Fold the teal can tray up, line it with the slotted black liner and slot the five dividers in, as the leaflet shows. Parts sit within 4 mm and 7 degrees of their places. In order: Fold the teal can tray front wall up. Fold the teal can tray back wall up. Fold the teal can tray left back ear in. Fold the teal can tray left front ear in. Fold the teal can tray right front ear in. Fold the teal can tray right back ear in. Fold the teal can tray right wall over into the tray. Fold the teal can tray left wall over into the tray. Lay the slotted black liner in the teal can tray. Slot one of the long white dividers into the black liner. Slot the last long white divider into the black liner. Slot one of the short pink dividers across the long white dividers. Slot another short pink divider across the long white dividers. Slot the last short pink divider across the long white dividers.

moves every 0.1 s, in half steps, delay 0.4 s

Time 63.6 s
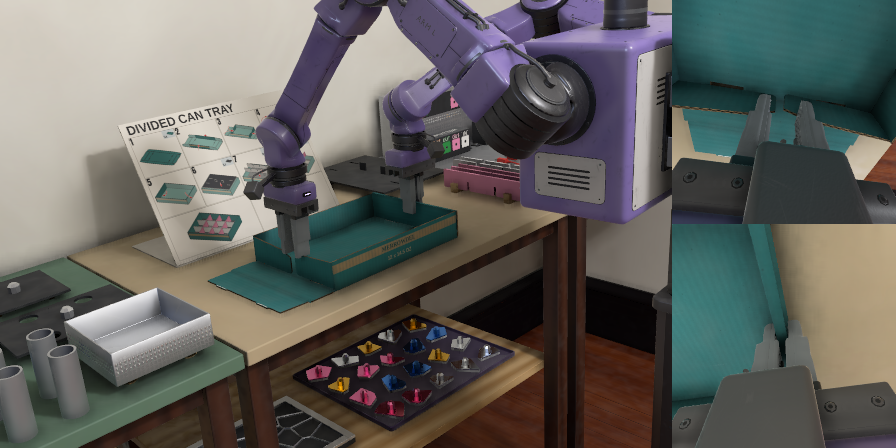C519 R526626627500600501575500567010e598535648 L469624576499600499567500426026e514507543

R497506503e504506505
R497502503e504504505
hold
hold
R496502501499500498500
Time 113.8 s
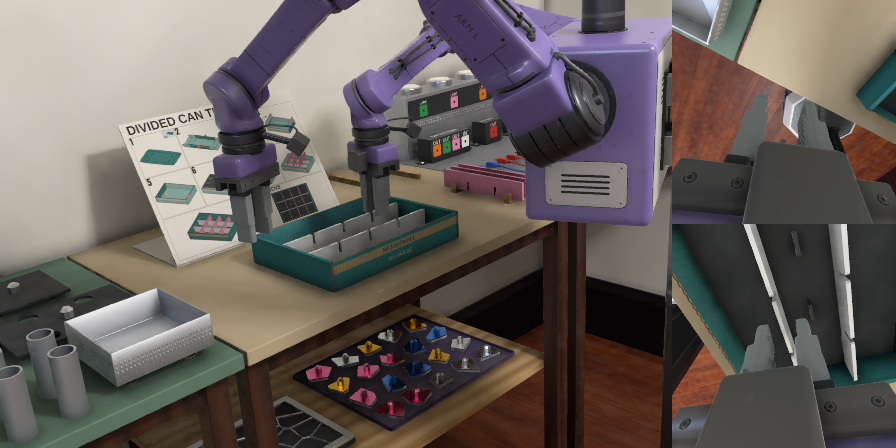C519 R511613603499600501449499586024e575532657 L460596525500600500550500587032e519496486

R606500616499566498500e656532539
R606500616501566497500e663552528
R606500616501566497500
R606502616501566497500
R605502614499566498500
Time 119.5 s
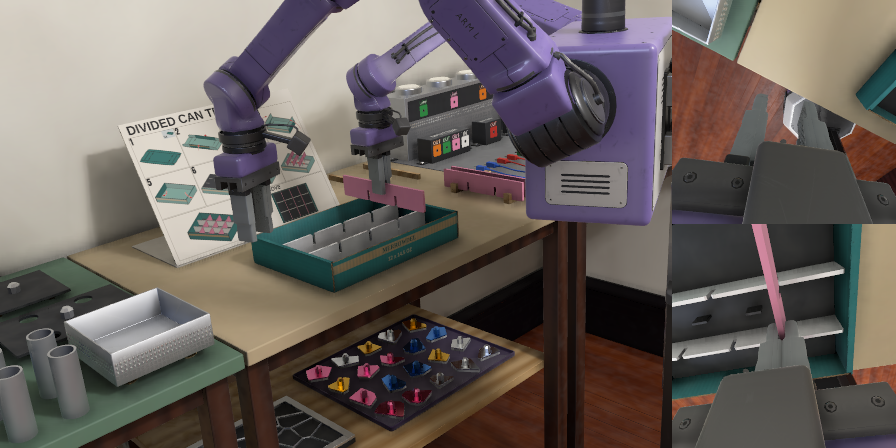C519 R506610609502600501575498566004e572528653 L460596526500600500550500587032e519496486

R439502446
R457500465
R477500483
R490500495
hold
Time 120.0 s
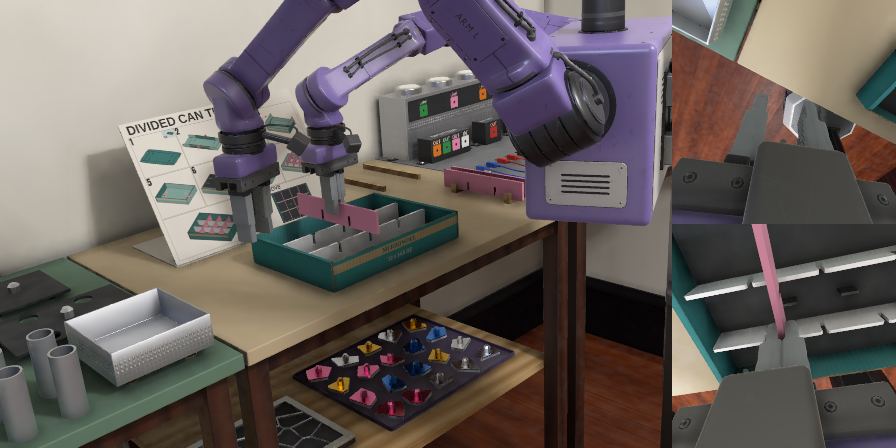C519 R486611590502600500575498566004e554534632 L460596525500600500550500587032e519496486

hold
hold
R499510503499500503496
R497522503
R498530505
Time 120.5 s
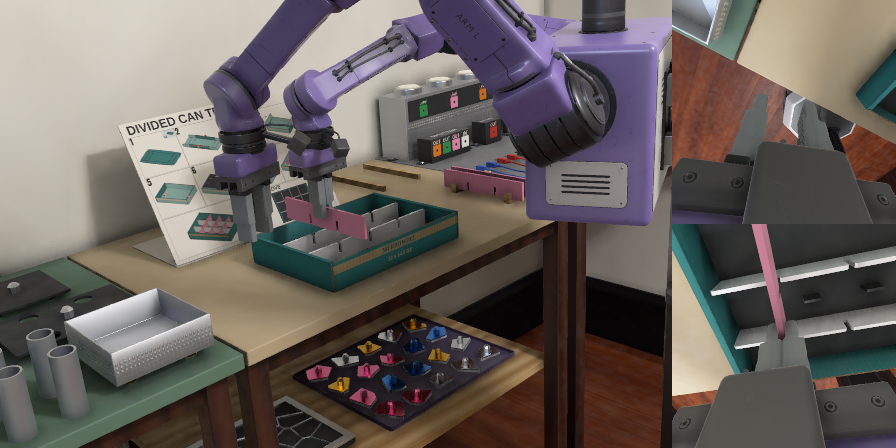C519 R483611588501600500575499566004e552535629 L460596526500600500550500587032e519496486

R497530503500500500509
R499530503
R500530500
R500528500
R500528500e497522503
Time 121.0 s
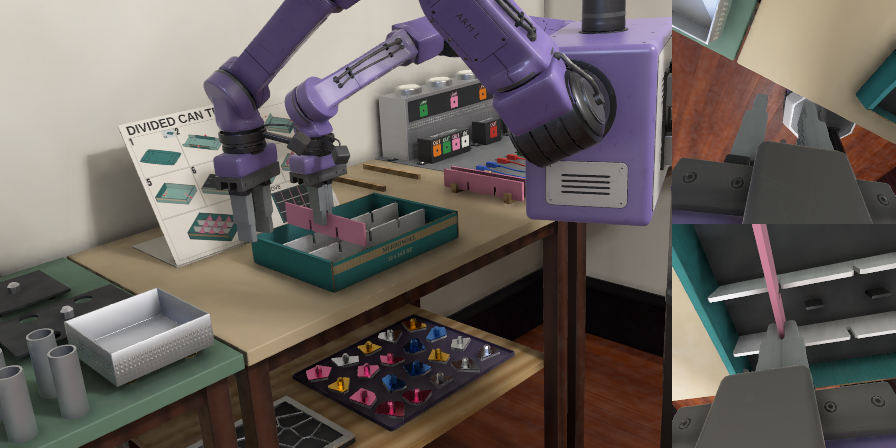C519 R482616589500600500575500566003e552537629 L460596526500600500550500587032e519496486

R500530500e497522503
R500530500
R500528500
R500524500
R500514500
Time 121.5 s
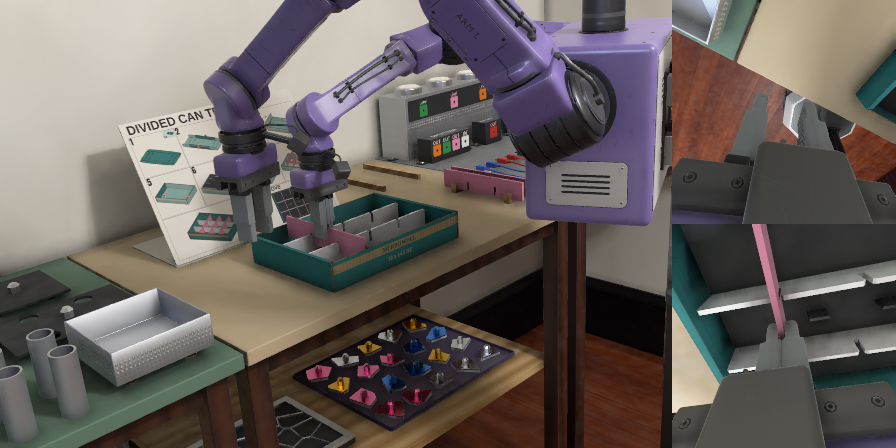C519 R482622589500600500575500566004e551541629 L460596525500600500550500587032e519496486

hold
hold
hold
R500504500500500500511
hold
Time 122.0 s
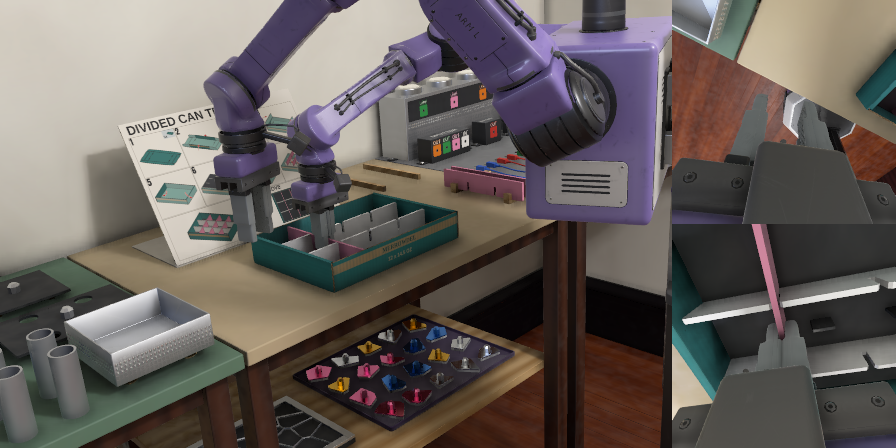C519 R482627588500600500575500566004e550543629 L460596525500600500550500587032e519496486

hold
hold
R501486502
R503464501
R512440510
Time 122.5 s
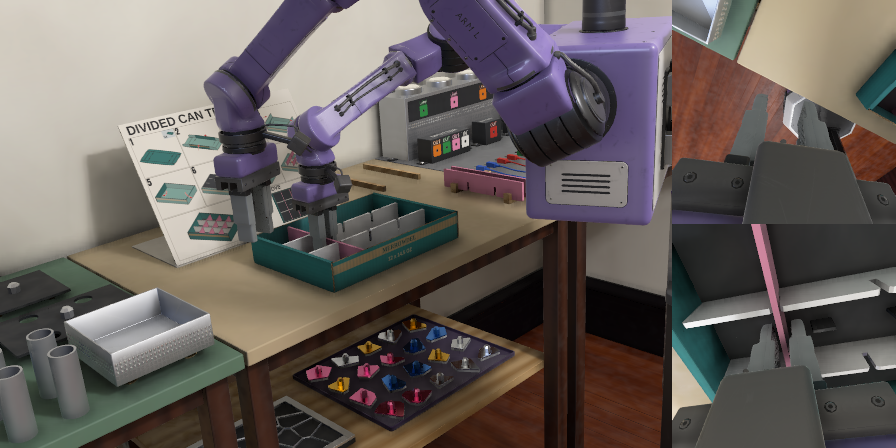C519 R482627588500600500575500566015e550543629 L460596526500600500550500587032e519496486

R530424527e530450540
R557432553500500500509e553448572
R584458579e572454594
R603484598e589464603
R613498605e601474603
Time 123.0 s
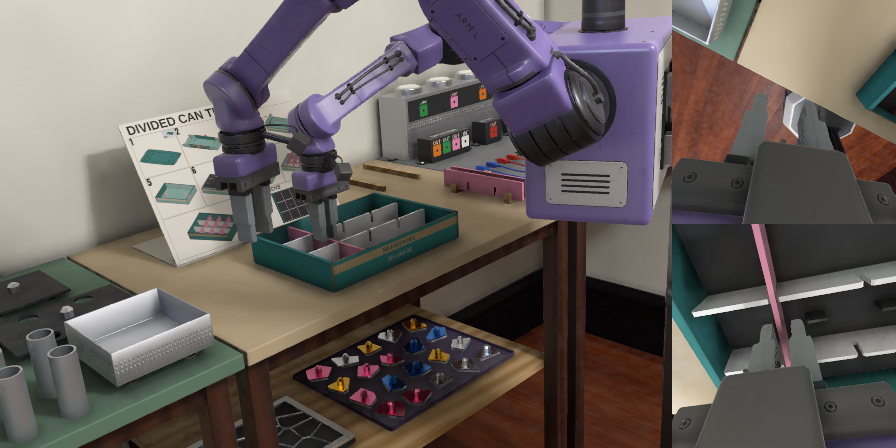C519 R484618590500600500575500566015e553537632 L460596525500600500550500587032e519496486

R614500604e610484597
R614500604e617492588
R614500604e627500580
R617500605e637512572
R615500606e646522562
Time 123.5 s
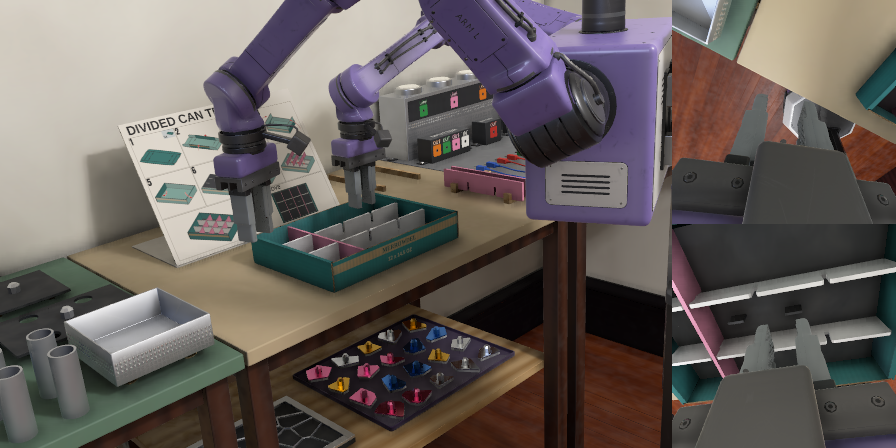C519 R506613611499600500575501566024e573529654 L460596526500600500550500587032e519496486

R615500606e651536549
R615502606e657552536
R614502604e658568521
R614502604
R614502604
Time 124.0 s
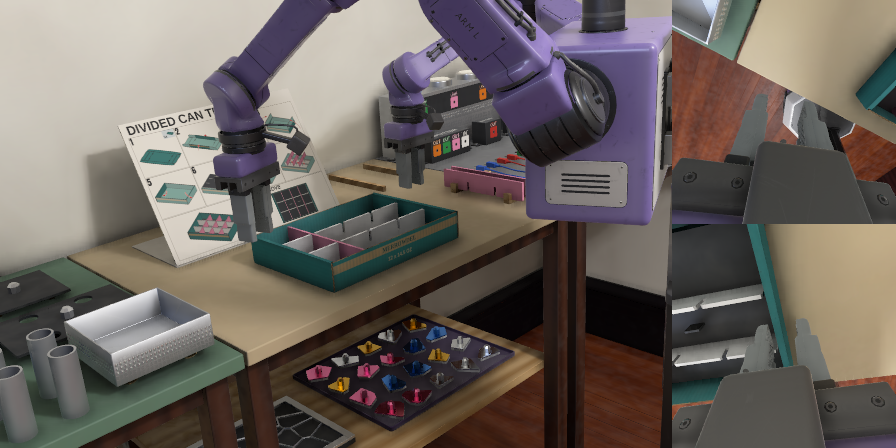C519 R532612635498600500575501566024e605533670 L460596526500600500550500587032e519496486

R610502599
R598502589
R581502572
R559500553
R536502533
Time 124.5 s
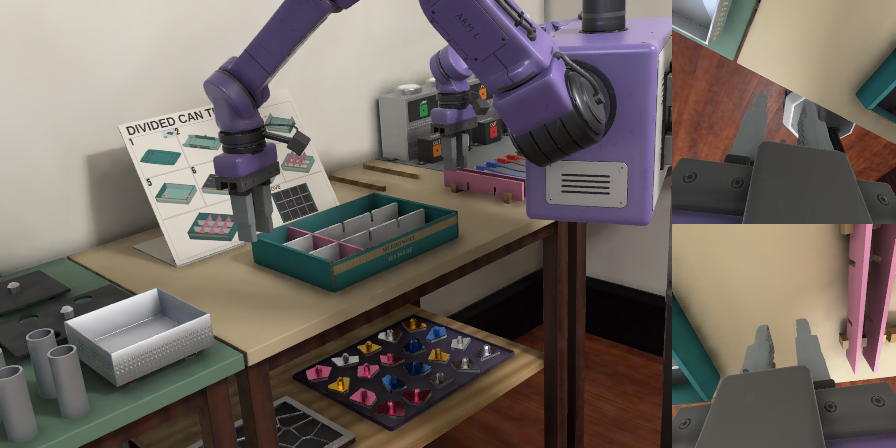C519 R557612659498600499575502566024e641553670 L460596526500600500550500587032e519496486

hold
R507502506
hold
hold
hold
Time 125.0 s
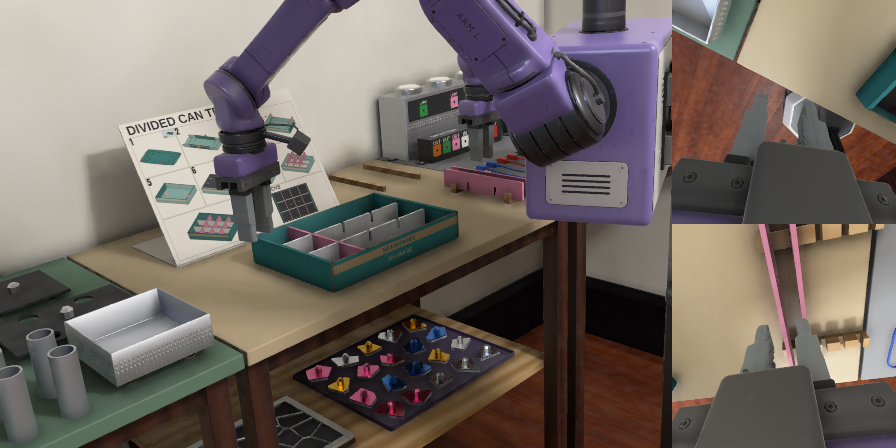C519 R570613670499600500575501567024e653566664 L460596526500600500550500587032e519496486

R507512506500500500491
R515526511
R518540514500502500500
R518546513
R512546508
R506544504
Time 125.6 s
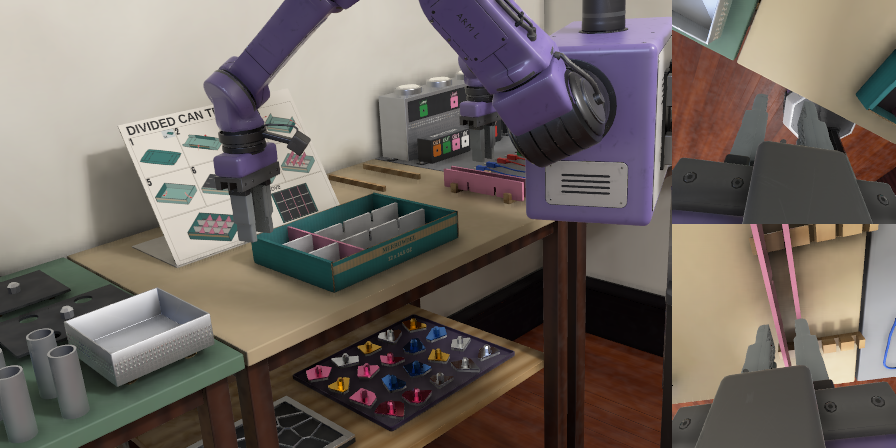C519 R571615671500600500575500567015e654567663 L460596526500600500550500587032e519496486

R503534501
R500526500
R500514500
hold
hold
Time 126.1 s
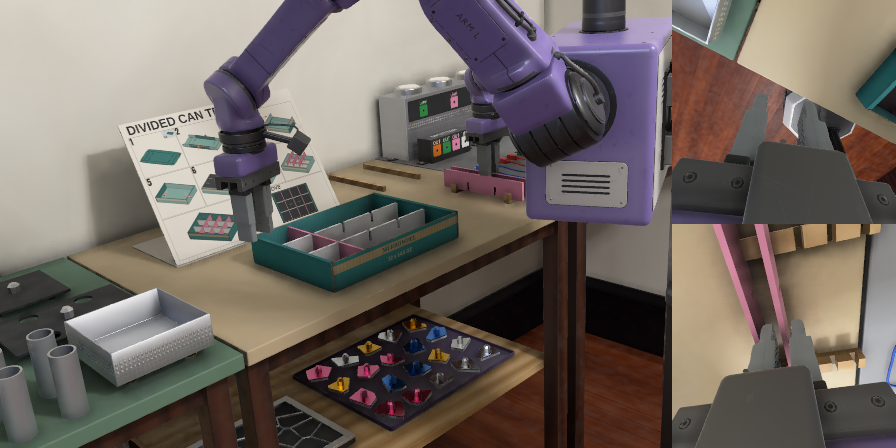C519 R573625673500600500575500566015e656570661 L460596526500600500550500587032e519496486

R500500500500500500491
hold
hold
R500500500500500500497
hold
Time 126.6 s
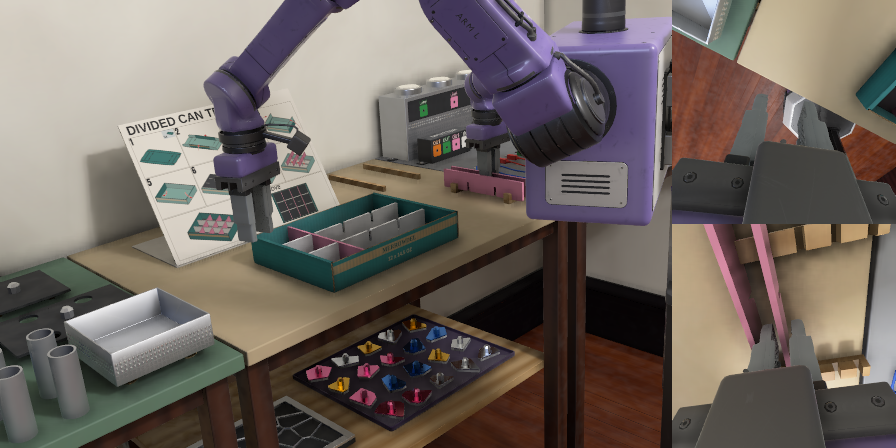C519 R573626673500600500575500566004e656571661 L460596526500600500550500587032e519496486

hold
R500498500500500500509
R500486500
R500468500
R499440498
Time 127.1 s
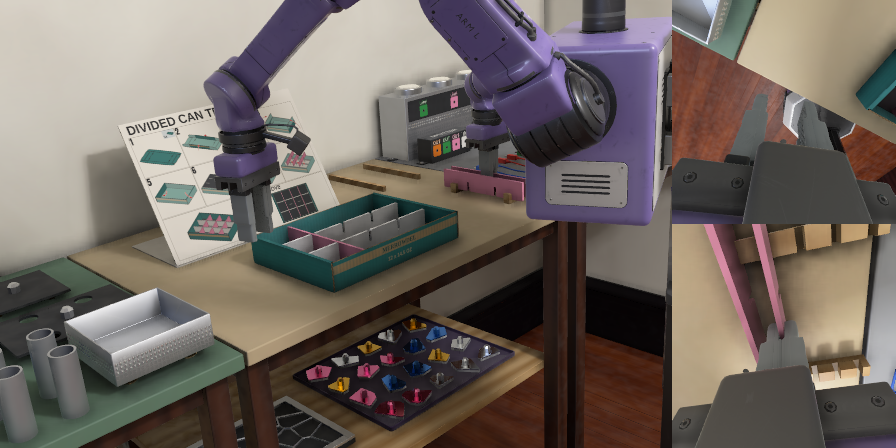C519 R573626673500600500575500566003e656571661 L460596526500600500550500587032e519496486

R496418495
R473416474
R446430448
R417460422
R400486405
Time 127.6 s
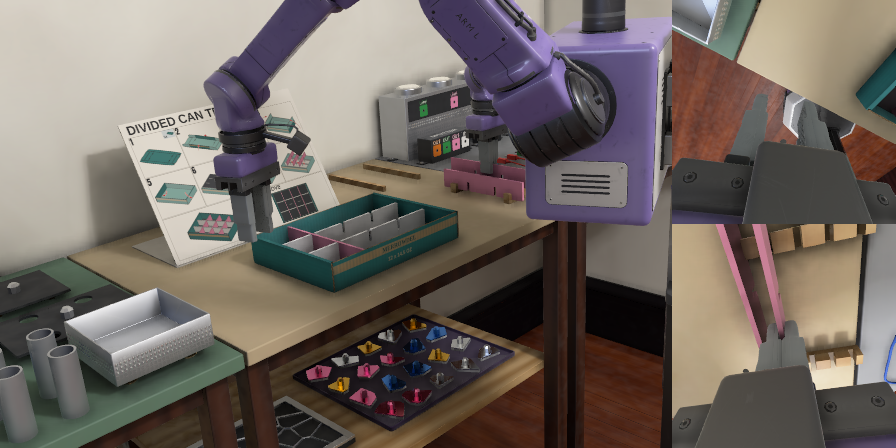C519 R573617673499600500575500566004e656569661 L460596526500600500550500587032e519496486

R393502398
R390504396
R390506396
R390506396
R389506394e345438475
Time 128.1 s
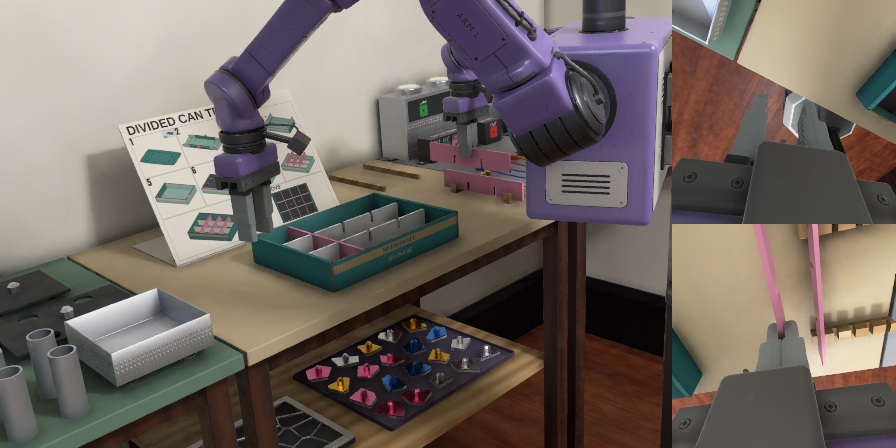C519 R555608656501600501575499566004e637549672 L460596526500600500550500587032e519496486

R389506394e349458463
R389506394e353474451
R390506396e361482439
R390504396e368490428
R391504400e379500424
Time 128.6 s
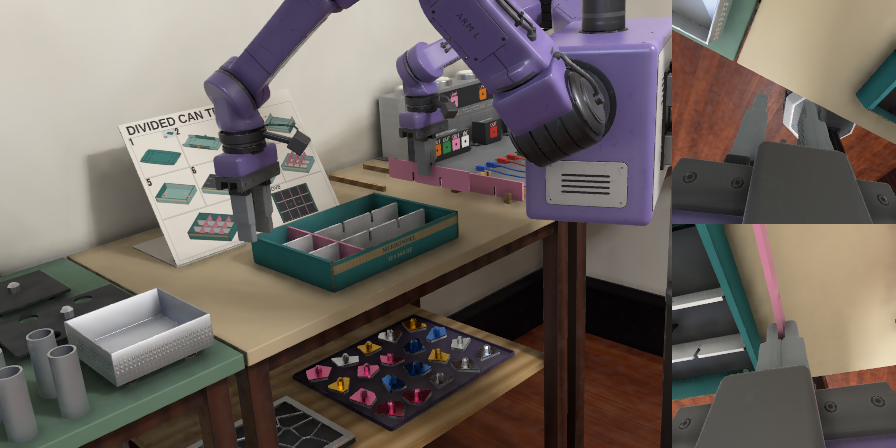C519 R530609632501600501575499566004e601531669 L460596526500600500550500587032e519496486

R401504409e397508426
R417504422e419512433
R437504442e444512449
R458502463
R476500481
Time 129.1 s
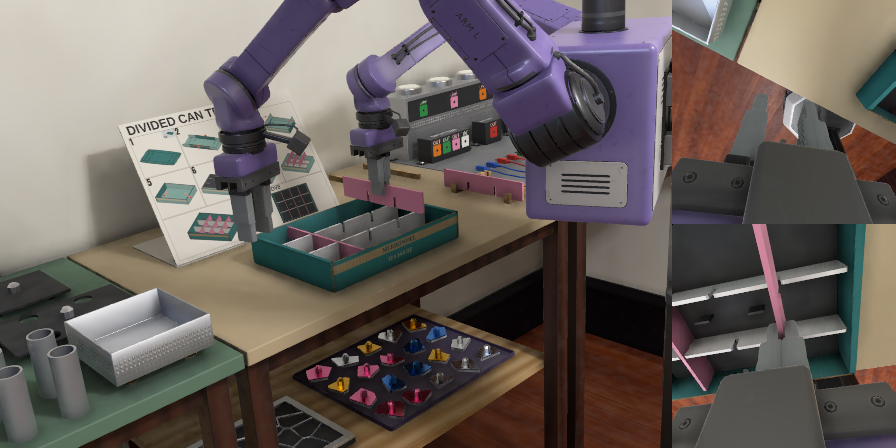C519 R506610609501600500575499566004e572528653 L460596525500600500550500587032e519496486

hold
hold
hold
hold
hold
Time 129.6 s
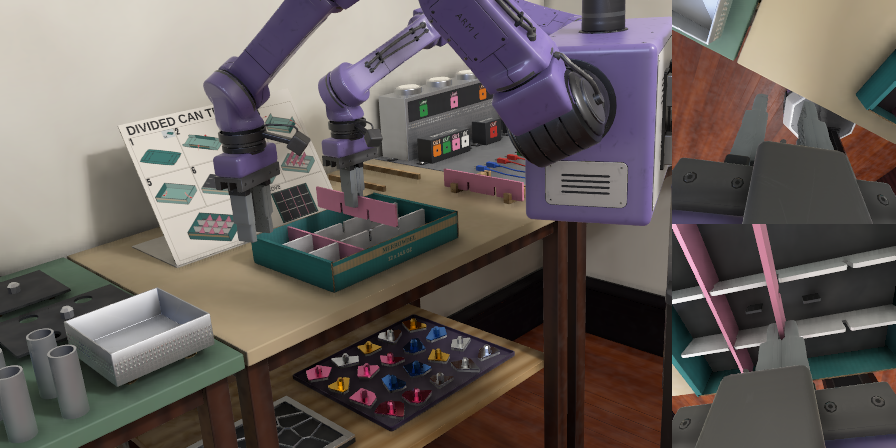C519 R497611600500600500575500566004e563530645 L460596526500600500550500587032e519496486

R499512503
R499522503
R500530504
R499530503500498500500
R501530502
R500530500e491520499
R500530500e494520502
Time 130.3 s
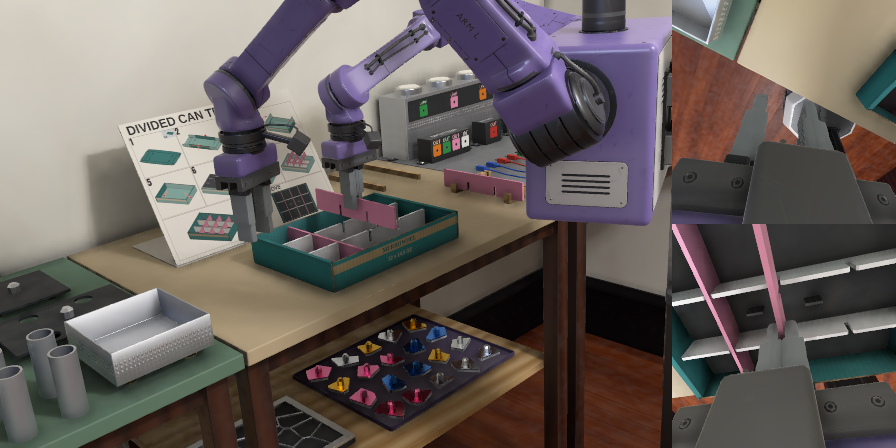C519 R497613601500600500575500566004e563531645 L460596526500600500550500587032e519496486

R502530499e491520499
R500530500500500500500e493516498
R502530499e493516498
R500528500e492516497
R500524500e495512498
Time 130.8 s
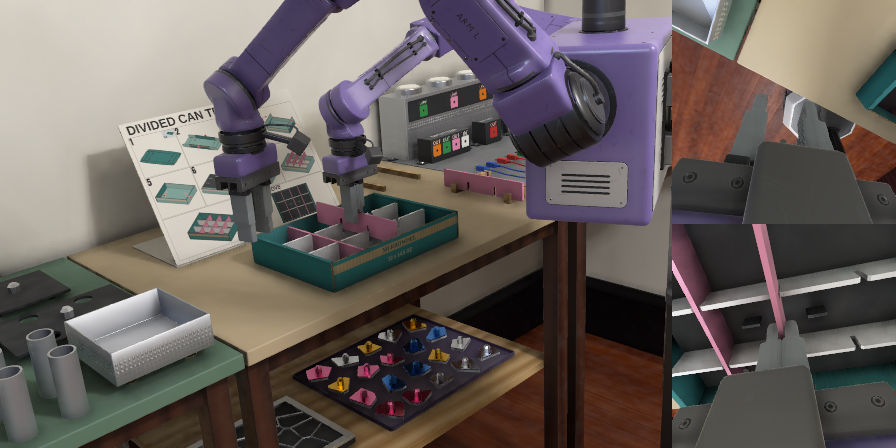C519 R497620601500600500575500567004e561535645 L460596526500600500550500587032e519496486

R500516500e497508499
Re501504502
hold
hold
R498500501
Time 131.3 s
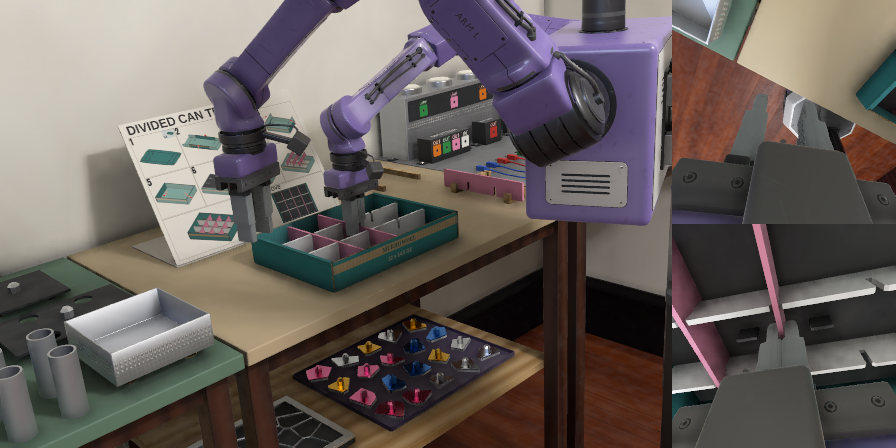C519 R497627601500600500575500567004e560538644 L460596526500600500550500587032e519496486

hold
hold
hold
hold
R500500500500500500511
hold
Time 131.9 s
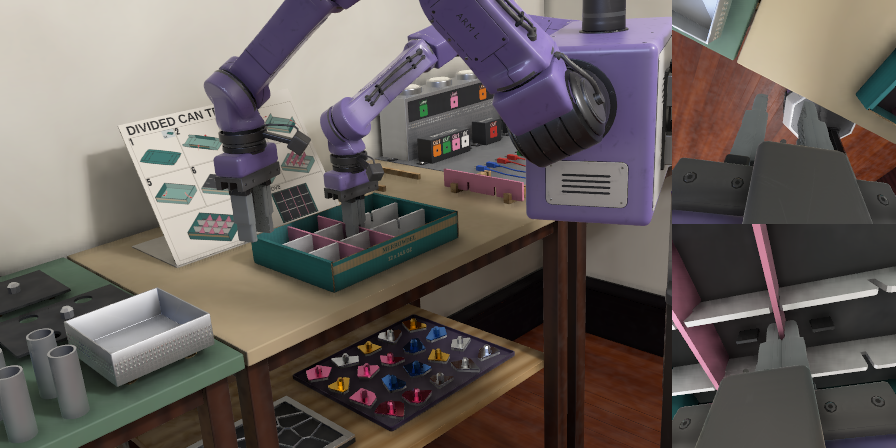C519 R496627601500600500575500567004e560538644 L460596526500600500550500587032e519496486

hold
hold
R502494499
R503474501
R509452507
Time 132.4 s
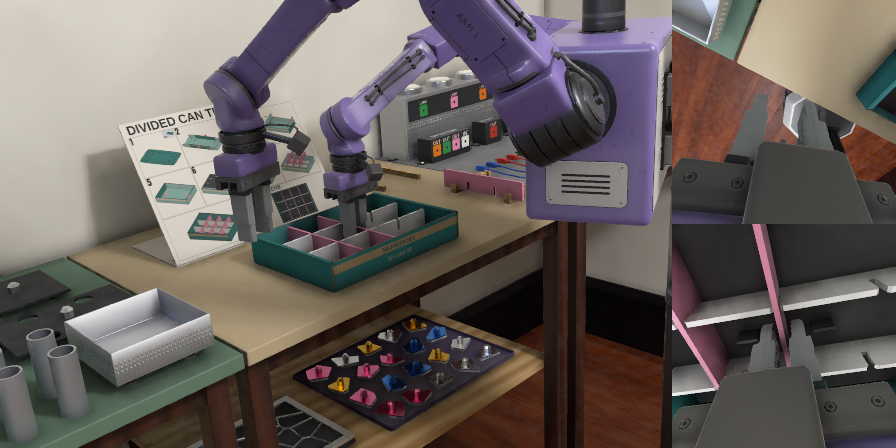C519 R496627601500600500575500567015e560538644 L460596526500600500550500587032e519496486

R526430524e536460527
R550428547500500500509e559458548
R580450576e586466570
R601478596e606482582
R613496607e621496582
R616500608e632508576
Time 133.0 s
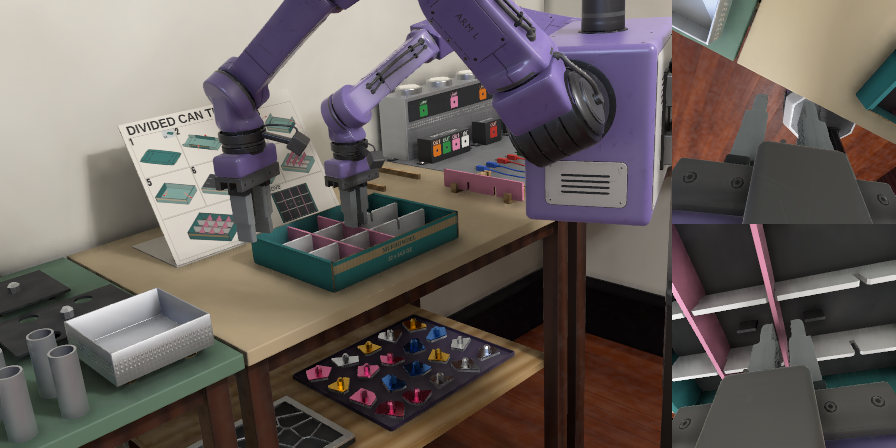C519 R499617604500600500575500567017e566532649 L460596525500600500550500587032e519496486

R618502607e641520566
R618500607e652532556
R616500608501500497500e658544543
R616500608e660560527
R616502608e663578511
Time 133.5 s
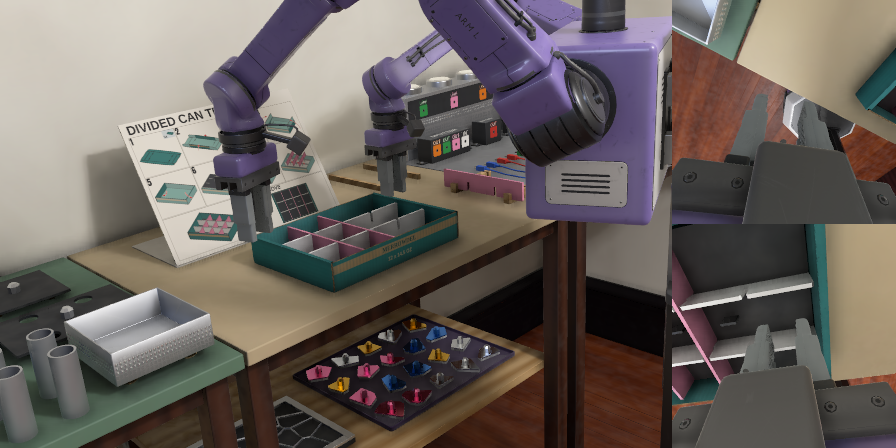C519 R522613626499600500575501567024e595531667 L460596526500600500550500587032e519496486

R613502605e658596493
R605502595
R589502582
R566502561
R544502541
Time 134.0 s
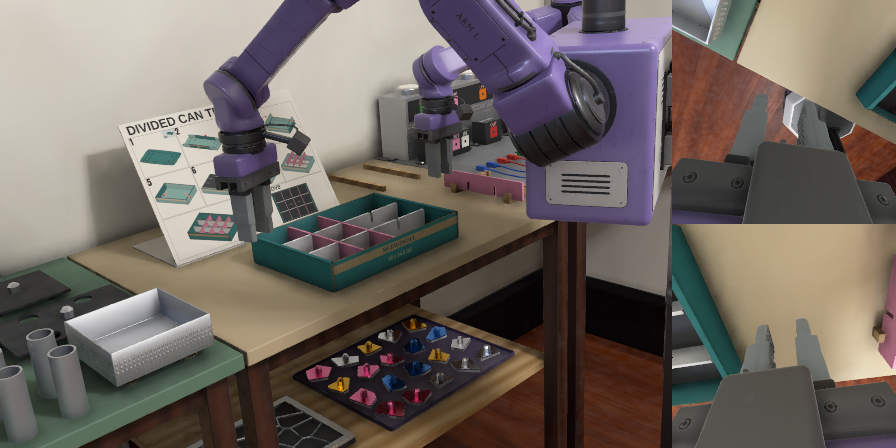C519 R548613650499600500575501566024e632546673 L460596526500600500550500587032e519496486

R523500521
hold
hold
hold
R507514506500502500491
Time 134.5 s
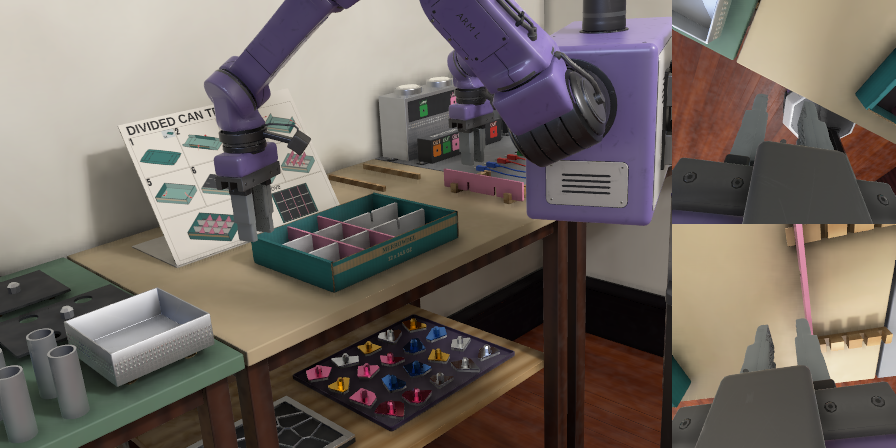C519 R564613665499600500575501566024e649561667 L460596526500600500550500587032e519496486

R513528512
R518540514
R518544514
R512546508
R506544504
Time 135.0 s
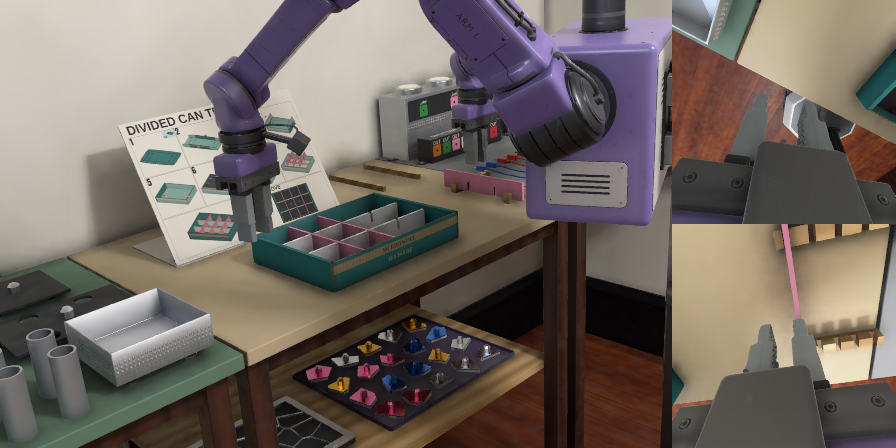C519 R566615667500600500575500566015e650562666 L460596525500600500550500587032e519496486

R501536502
R500526500
R500514500
hold
hold
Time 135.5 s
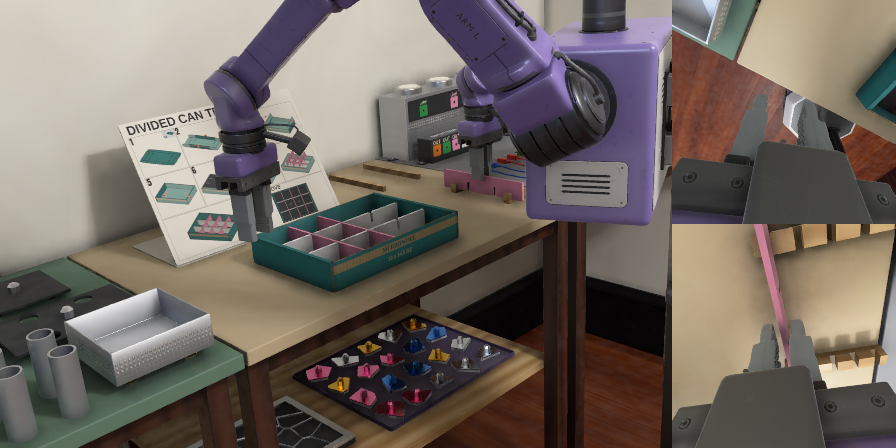C519 R568625669500600500575500566015e652564665 L460596526500600500550500587032e519496486

R500500500500500500491
hold
hold
hold
hold
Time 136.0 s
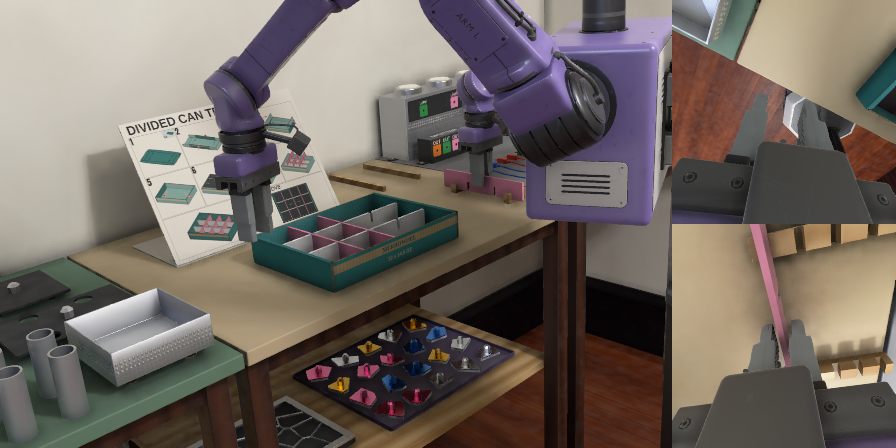C519 R568627669500600500575500566006e652564665 L460596526500600500550500587032e519496486

R500500500500500500497
R500498500
R500484500
R500466500500500500508
R499438498
R495418493
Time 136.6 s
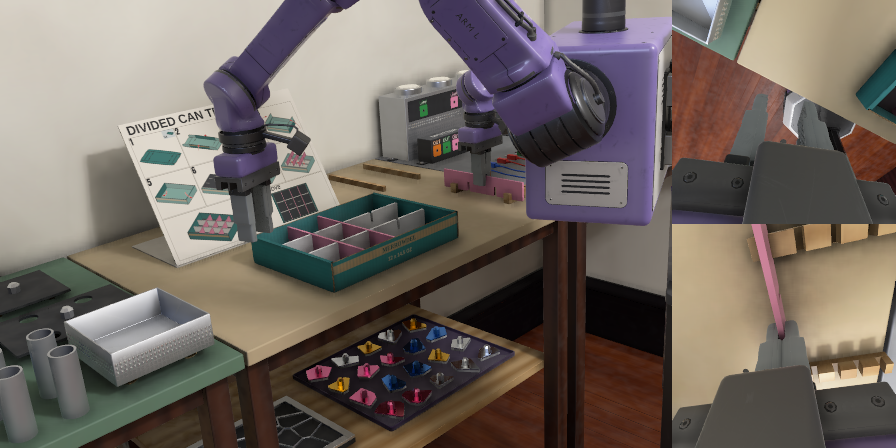C519 R568627669500600500575500566004e652564665 L460596526500600500550500587032e519496486

R472418472
R443434445
R413462418
R397488402
R392504396
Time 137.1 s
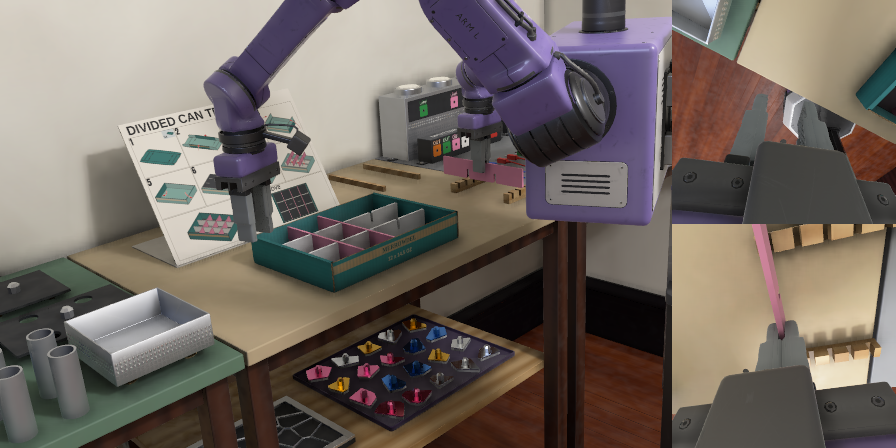C519 R568615668500600500575500566004e651563666 L460596526500600500550500587032e519496486

R390508392
R389506393
R389508393e342438472
R389508393e345458458
R391508394e354474449
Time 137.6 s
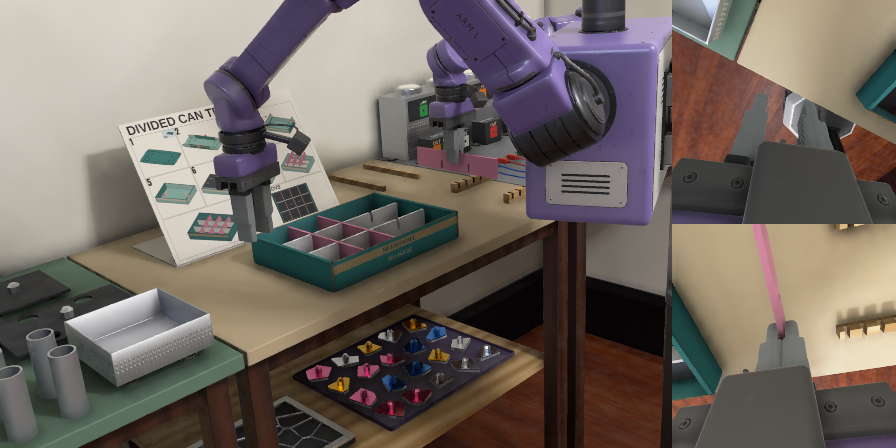C519 R547609649501600501575498566004e622539673 L460596526500600500550500587032e519496486

R402506405e374486445
R416506419e399496449
R437504441e426500458
R456504459e453502471
R477502479
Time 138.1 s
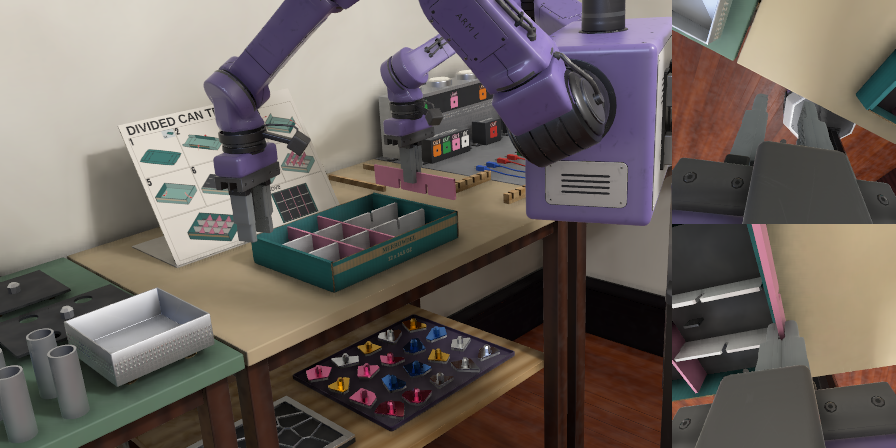C519 R523610625501600501575499566004e588528663 L460596526500600500550500587032e519496486

hold
hold
hold
R496514501500500500509
R495526504500498500500
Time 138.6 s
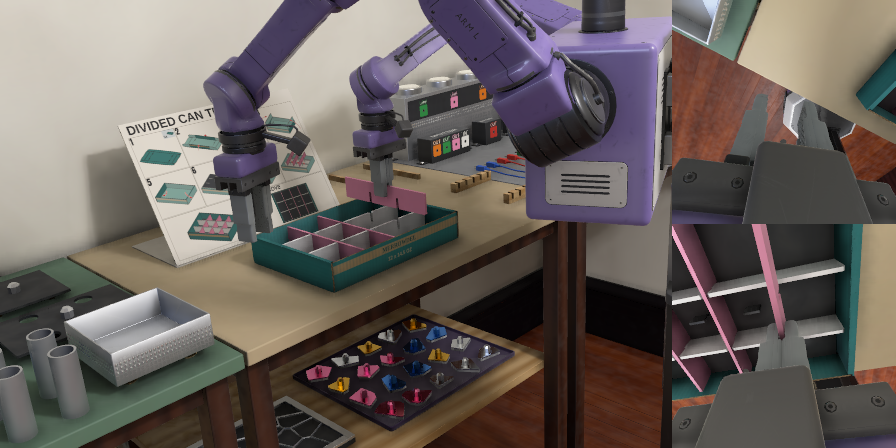C519 R511611613500600500575500566004e577528657 L460596525500600500550500587032e519496486

R497534503
R500534500
R500536500
R500536500e489520500
R500536500e493522503
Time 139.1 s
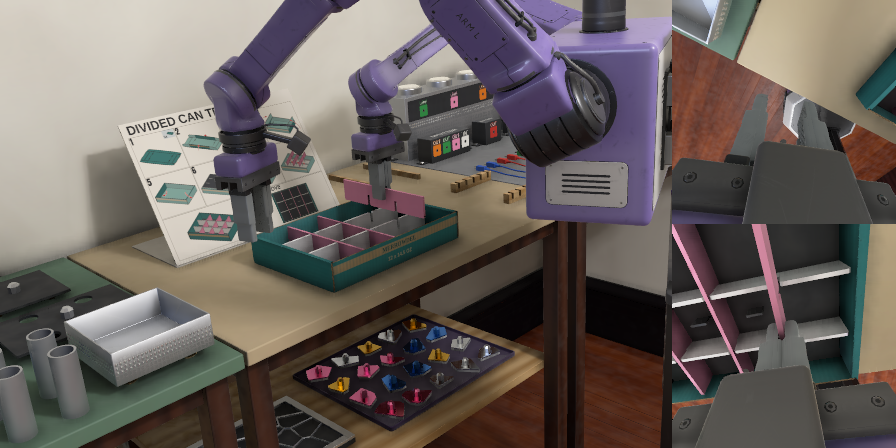C519 R511614614500600500575500566004e576530657 L460596525500600500550500587032e519496486

R500534500e493522503
R500532500
R500530500
R500520500
hold
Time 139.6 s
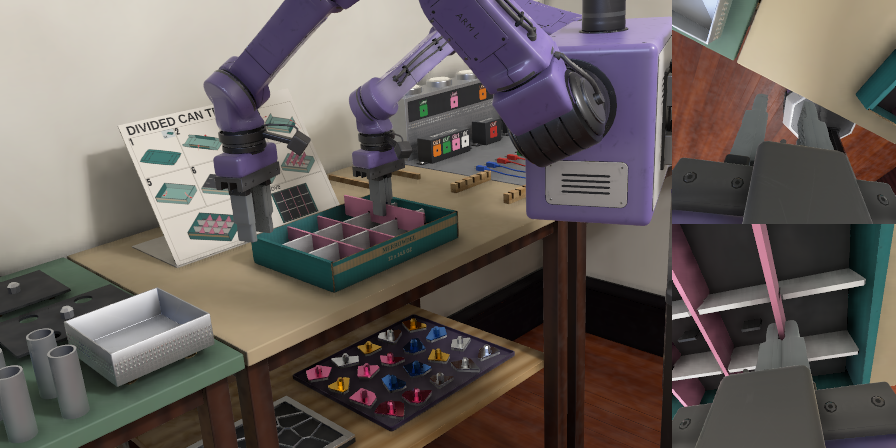C519 R510622614500600500575500567004e574534657 L460596526500600500550500587032e519496486

hold
hold
R502502499500500500511
hold
hold
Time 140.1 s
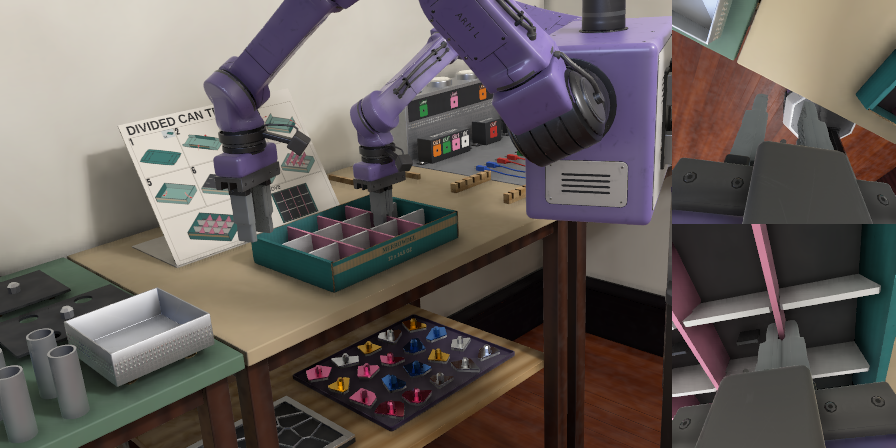C519 R510627614500600500575500566004e573536657 L460596525500600500550500587032e519496486

hold
R500496500
R498480501
R500460500
R502432499e518468502
R505410496500500500535e524460502
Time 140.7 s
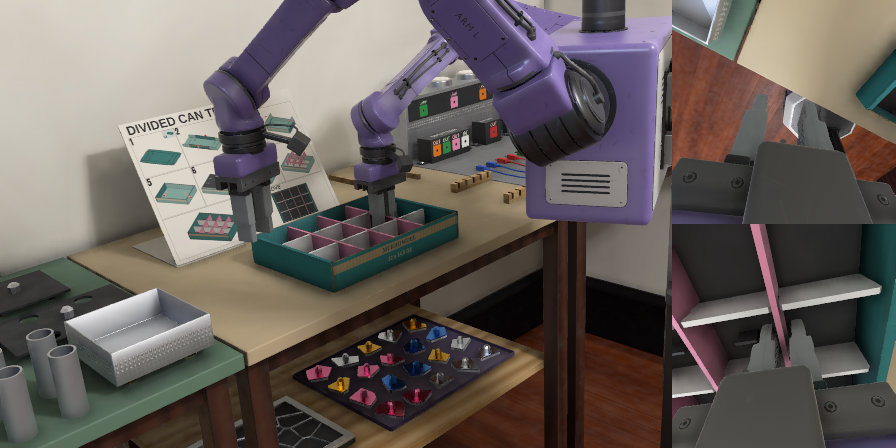C519 R511627614500600500575500566015e573536657 L460596526500600500550500587032e519496486

R512392487e527452498
R519388478e529444493
R524398474e529446491
R524414474e524456491
R519438478e516468492
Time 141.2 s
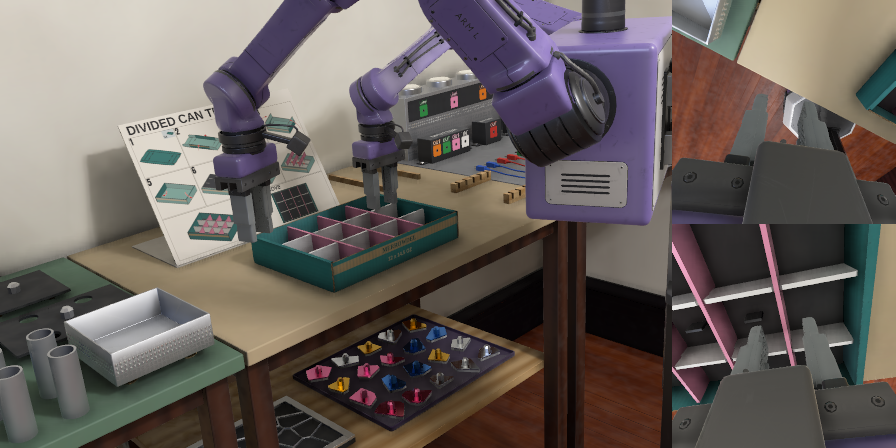C519 R511611613500600500575500566050e577528657 L460596526500600500550500587032e519496486

R513460484e511478494
R508480493e505488496
Re501496497
hold
R500500500
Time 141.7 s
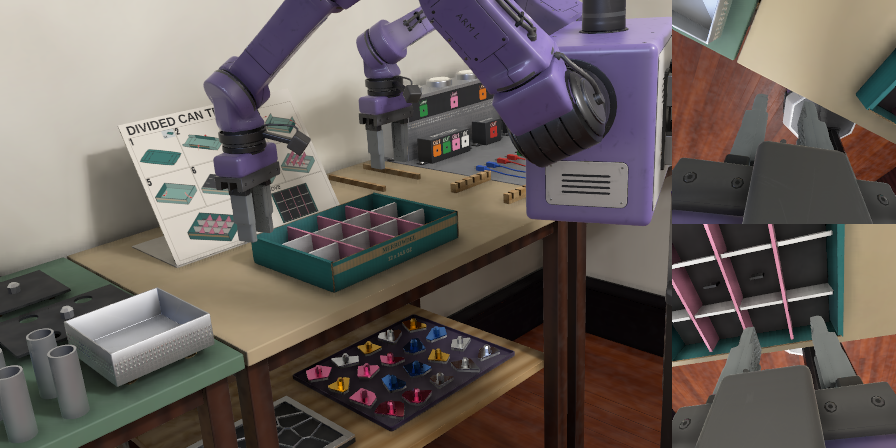C519 R516593608500600500575500567050e583519655 L460596525500600500550500587032e519496486

hold
hold
hold
hold
hold
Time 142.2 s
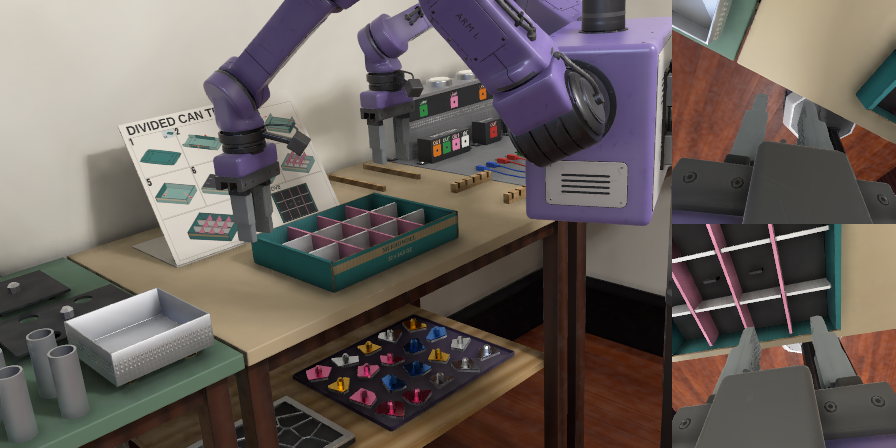C519 R516592607500600500575500566050e583518655 L460596526500600500550500587032e519496486

hold
hold
hold
hold
hold
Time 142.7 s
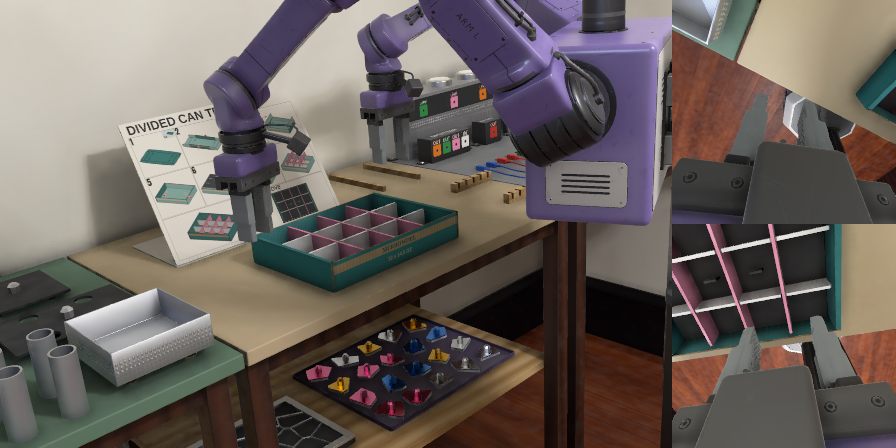C519 R516592607500600500575500566050e583518655 L460596526500600500550500587032e519496486

done
